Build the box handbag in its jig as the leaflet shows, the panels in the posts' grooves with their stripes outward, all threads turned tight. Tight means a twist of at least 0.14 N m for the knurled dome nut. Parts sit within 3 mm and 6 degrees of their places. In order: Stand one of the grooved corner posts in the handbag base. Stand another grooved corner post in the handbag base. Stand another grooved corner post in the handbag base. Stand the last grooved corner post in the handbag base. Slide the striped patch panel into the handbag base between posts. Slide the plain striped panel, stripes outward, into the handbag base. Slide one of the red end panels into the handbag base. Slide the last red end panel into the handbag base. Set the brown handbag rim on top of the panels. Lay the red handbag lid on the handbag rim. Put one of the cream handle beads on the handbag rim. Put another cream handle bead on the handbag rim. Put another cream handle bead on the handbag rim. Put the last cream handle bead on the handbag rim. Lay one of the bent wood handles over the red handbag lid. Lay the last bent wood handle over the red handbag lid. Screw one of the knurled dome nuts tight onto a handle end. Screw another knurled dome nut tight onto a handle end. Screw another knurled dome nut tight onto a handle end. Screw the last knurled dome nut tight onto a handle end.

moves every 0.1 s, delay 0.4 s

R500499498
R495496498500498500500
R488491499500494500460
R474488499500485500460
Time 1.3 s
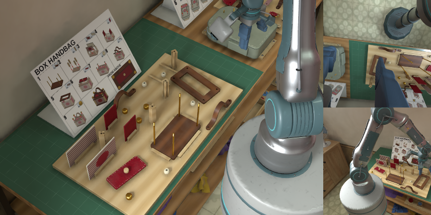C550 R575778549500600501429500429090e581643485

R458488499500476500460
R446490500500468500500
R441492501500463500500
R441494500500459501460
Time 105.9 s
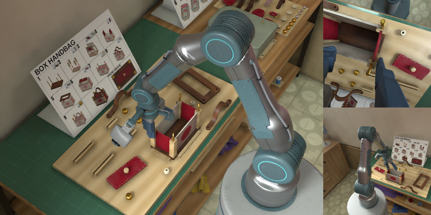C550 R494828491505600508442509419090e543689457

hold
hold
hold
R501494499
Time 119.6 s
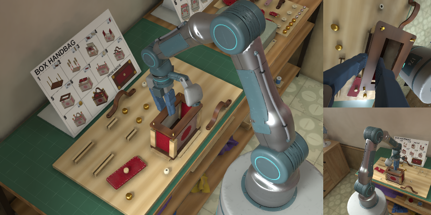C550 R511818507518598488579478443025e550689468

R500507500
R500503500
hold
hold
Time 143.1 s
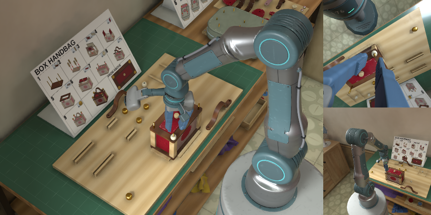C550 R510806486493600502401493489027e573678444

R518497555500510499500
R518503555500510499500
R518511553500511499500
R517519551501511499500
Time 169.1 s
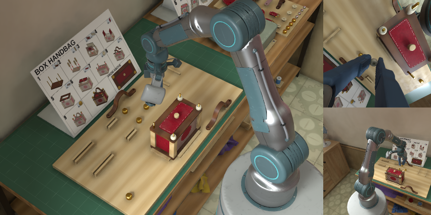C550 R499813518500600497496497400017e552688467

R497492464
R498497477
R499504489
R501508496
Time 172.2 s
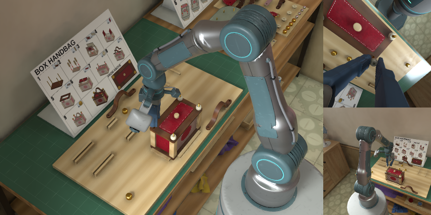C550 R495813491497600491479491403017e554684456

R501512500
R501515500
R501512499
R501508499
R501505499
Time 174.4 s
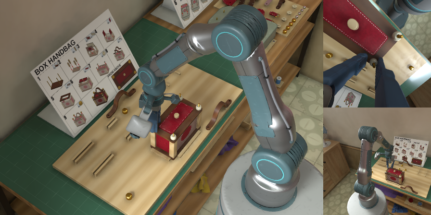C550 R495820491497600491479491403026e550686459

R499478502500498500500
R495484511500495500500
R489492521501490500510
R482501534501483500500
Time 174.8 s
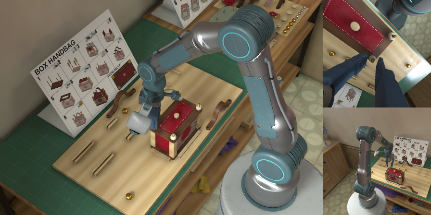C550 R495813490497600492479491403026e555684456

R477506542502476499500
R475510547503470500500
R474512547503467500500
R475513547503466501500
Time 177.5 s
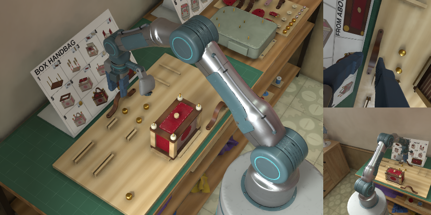C550 R466835543500600501582501442036e526718489

hold
R501499500500500500464
hold
hold
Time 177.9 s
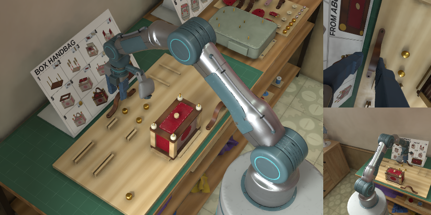C550 R465837544499600501582501442036e525720490

hold
hold
hold
hold
hold
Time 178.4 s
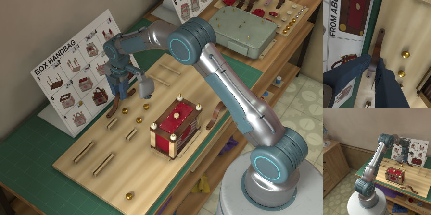C550 R465837544500600501582501442017e525720490

R502488498
R504477496
R511464491
R519460485
R527458480
R532461475
R536464472
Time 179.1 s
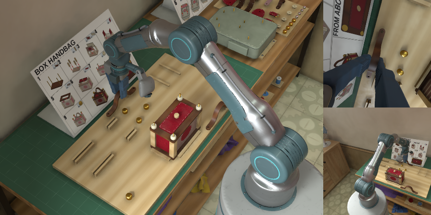C550 R466832543499600501582501442017e528715487

R537467471499501499500
R539470470
R540473469
R541474468
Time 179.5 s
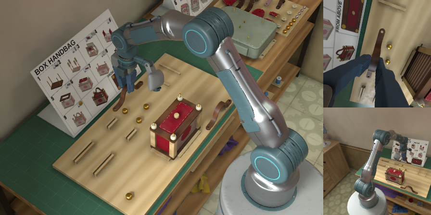C550 R477816534499600501582502442017e539699477

R541475468
R539478469
R536481471
R527488478
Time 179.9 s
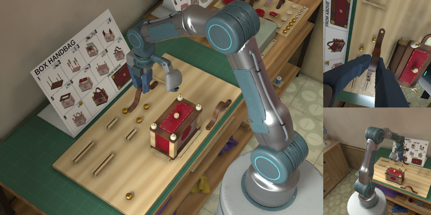C550 R492805522499600501581502442017e553687465

R518495486
R508504494
R503508498
R501508499
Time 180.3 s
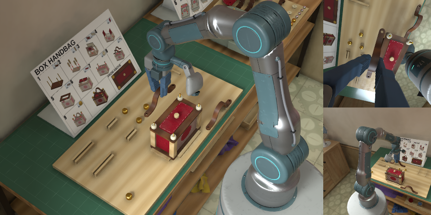C550 R506797510499600501581502442017e566680454

R501505499
R501503499
R501502499
hold
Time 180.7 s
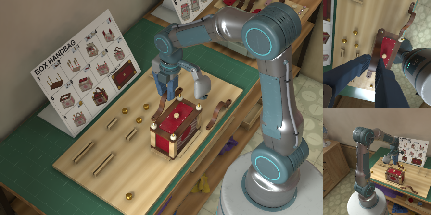C550 R509799508500600500581500442017e566680454

hold
hold
hold
hold
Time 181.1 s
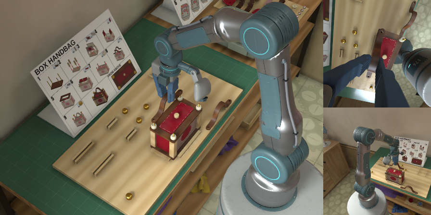C550 R509801508500600500581500442017e565680454

R501502501501501500500
R501505501
R501505501
R500504500
R501503499
R501503499
hold
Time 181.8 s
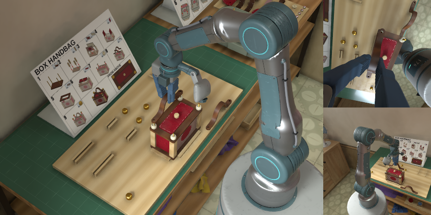C550 R509802508500600501581501441017e565681455

hold
hold
hold
hold
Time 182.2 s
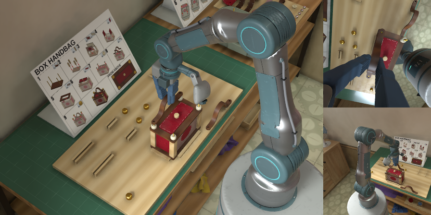C550 R509804508500600501581501441017e564681455

R500502500
R501505500
R501506499
R501505499
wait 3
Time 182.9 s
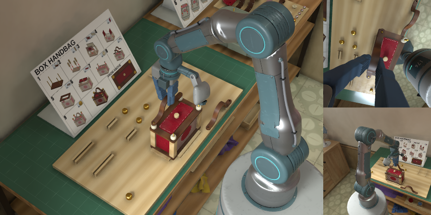C550 R509805508500600501581501441017e563681456

hold
R501500499500500500519
hold
hold
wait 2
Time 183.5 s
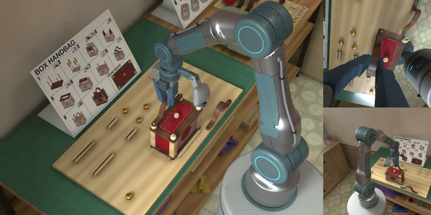C550 R509806508500600501581501441017e563682457

hold
R501494499
R502489499
R502483498
R503481499
R504481500
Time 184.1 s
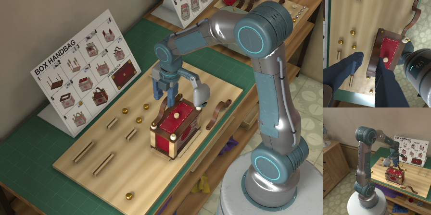C550 R509806508500600501581501441036e563681456

R508484502
R519490507
R531497512
R542505517
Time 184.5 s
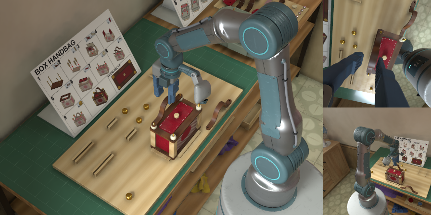C550 R510800508500600501581501441036e567680453

R547510519500500500500
R550515519
R549517519
R548520519
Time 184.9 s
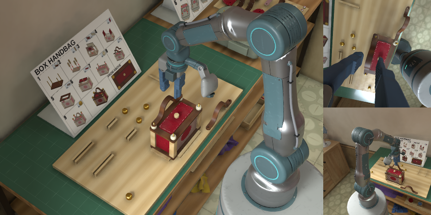C550 R519797511500600501581501441036e572679452

R546524519
R544529517
R541532516
R533535512
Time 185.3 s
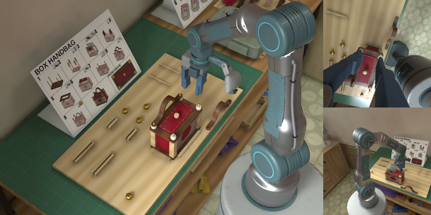C550 R538804519499600501581501441036e575679455

R525535509501500499500
R514529504
R507520501
R502511499
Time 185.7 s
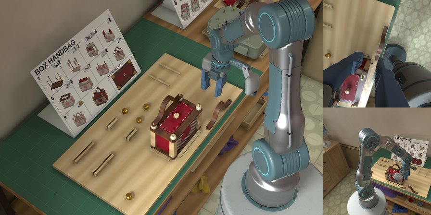C550 R555816526499600501581501441036e576682466

R500505499
hold
hold
hold
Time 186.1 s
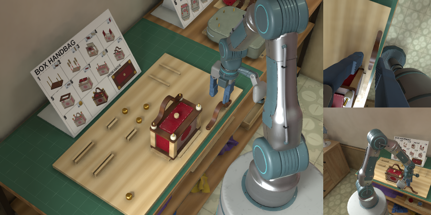C550 R561827528499600501581501441036e576685474

hold
R500499499
hold
hold
hold
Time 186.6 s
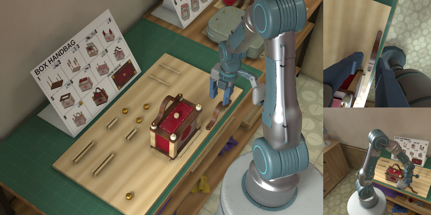C550 R561828528500600501581501441036e575685475

hold
R500499498
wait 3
R499507498
R498516498500499500500
R498522498
R499519499
R499514499
R499508499
R499504499
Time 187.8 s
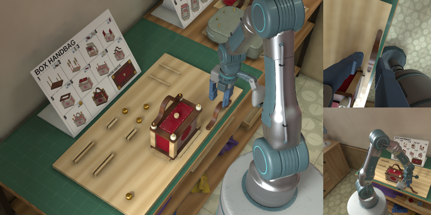C550 R560832528500600501581501442036e574688479

hold
hold
R500498499500500500464
hold
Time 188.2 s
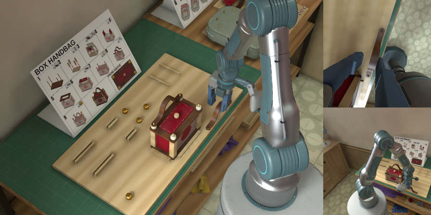C550 R560838528500600501581501442036e572690483

hold
hold
hold
hold
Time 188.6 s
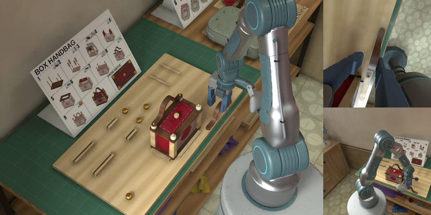C550 R559838528500600501581501442032e572690483

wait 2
R500491499
R501482500
R503473501
R506467501
R506457500
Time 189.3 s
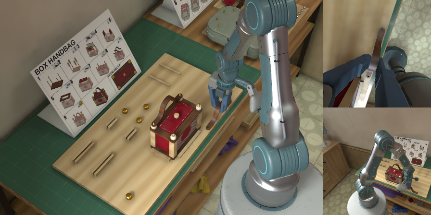C550 R559837528500600501581501442017e573690483

R503448497
R496445491
R487447484
R478454477
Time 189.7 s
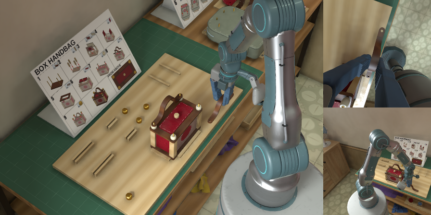C550 R561824529500600501581501442017e576684472

R470461470
R464470465499500501500
R460477462
R458484461
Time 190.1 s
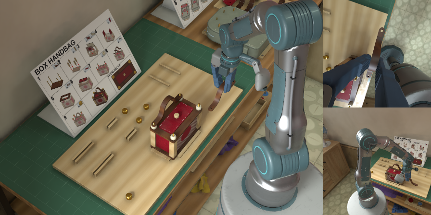C550 R557803524500600502581501442017e580678453

R458490461
R460497463499500501500
R464503467
R474508476
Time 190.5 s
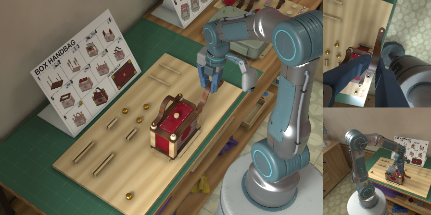C550 R541794510500600502581501441017e582676441

R485511485
R494513493
R499512497
R500510499
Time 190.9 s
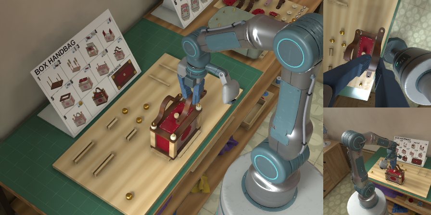C550 R527794498500600502581501441017e581676440

R501507499
R501504499
R501502500
hold
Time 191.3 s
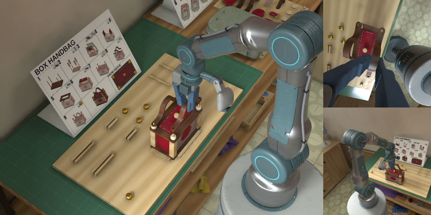C550 R525799496499600501581501441017e579677442

hold
R500499499
hold
hold
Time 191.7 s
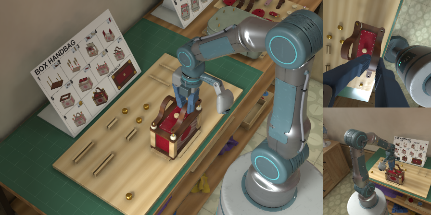C550 R525801496499600501581501441017e578677443

R501499499
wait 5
R501499500
hold
hold
hold
R501502499500500498500
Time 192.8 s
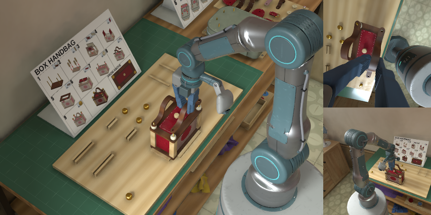C550 R525801496499600501581501441017e578677443

R500504498499500497500
R500505498
R500504499
R501504500500500500500
R501503500
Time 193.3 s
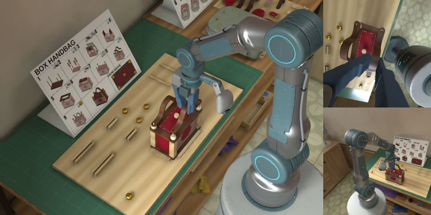C550 R525802496501600500581499441017e576677444

hold
R501500499
hold
hold
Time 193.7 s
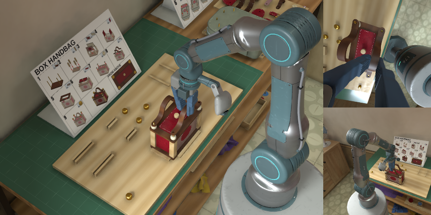C550 R525804496502600500581498441017e575677446

hold
R501501499
R501504499
R501506499
R501506499
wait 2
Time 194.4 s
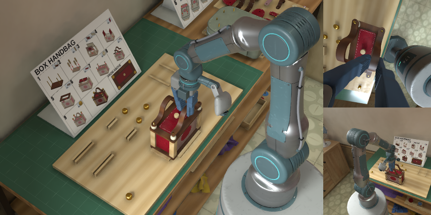C550 R525805496502600500581498441017e574678446

hold
R501500499500500500519
hold
hold
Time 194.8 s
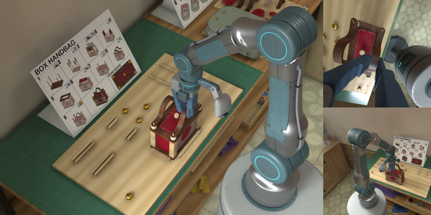C550 R525806496502600500581498441017e574678447

R500500499
hold
hold
hold
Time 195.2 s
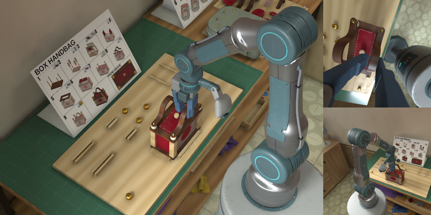C550 R525807496502600500581498441036e574678447

R502493499
R503487498
R502481499500499500500
R500477501500497499500
R494475508499494499500
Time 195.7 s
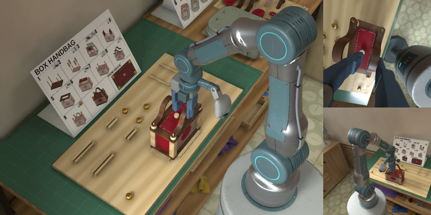C550 R525806496502600500581498441036e574678446

R488474515499491499500
R480480526499488498500
R473488534499485498500
R469499539499482498500
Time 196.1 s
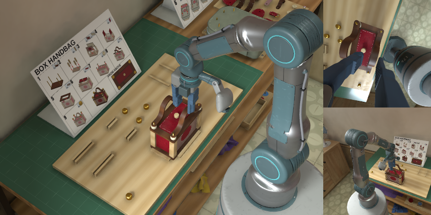C550 R525798497503600500583498445036e577677443

R468507540499481498500
R470514538500480497500
R472519536500480497500
R475525533501480498500
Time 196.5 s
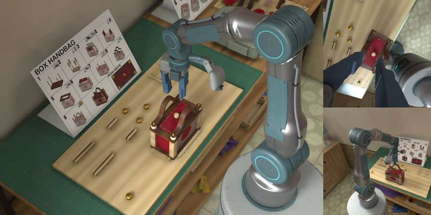C550 R515793510506600498593494463036e569679452

R476529530501480499500
R478533528501480498500
R480537526501480498500
R482544523501480498500
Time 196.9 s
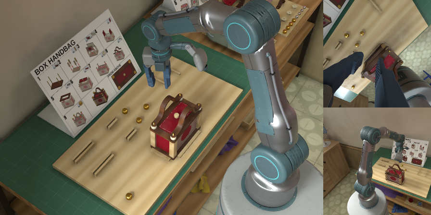C550 R504800525510599499599489490036e554687467

R485549519502480498500
R489551514502482498500
R493549510502485499500
R497539505501489500500
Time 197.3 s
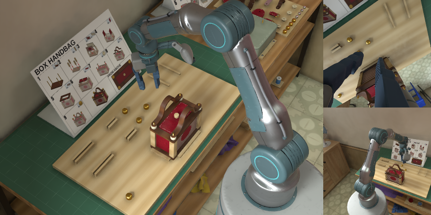C550 R495815536514599502597486517036e542698478

R499527501501493500500
R501513499
R501506499501499500500
hold
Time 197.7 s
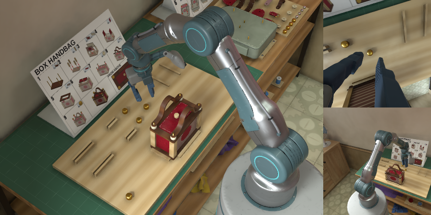C550 R492834541516599506591483538036e533708486

hold
hold
R501499499
hold
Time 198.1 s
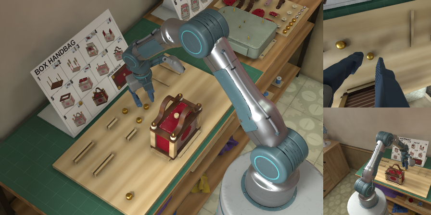C550 R492839541516598508590483540036e532710487

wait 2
R500507499500500501491
R500516499
R500521499500499500500
R500518499
R499512498
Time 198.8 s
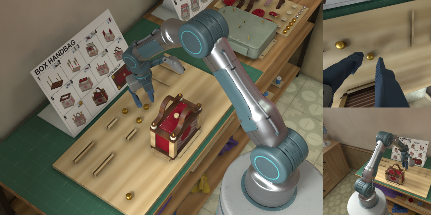C550 R491839541515599508590483540036e532711487

R499507498
hold
hold
R500500499
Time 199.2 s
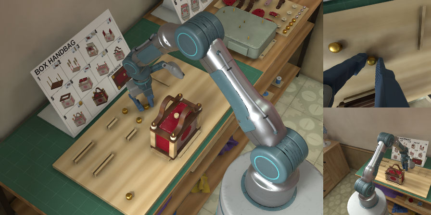C550 R491847540515599508590483541027e529715489

R500500499500500500473
hold
hold
hold
hold
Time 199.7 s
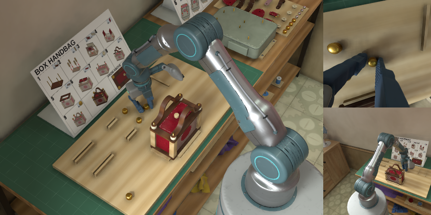C550 R491848540515599508590483541024e529715489

hold
R501488499
R501476499500498500500
R501459497500495500500
R502450495500493500500
R502443491500492500500
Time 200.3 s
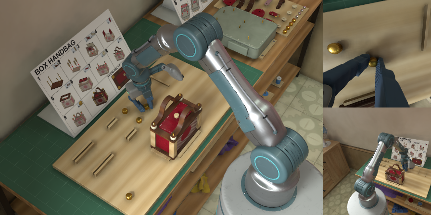C550 R491847540515599508590483541020e529715489

R503444487500491500500
R503446482500490500500
R504448477500489500500
R506452469499489499500
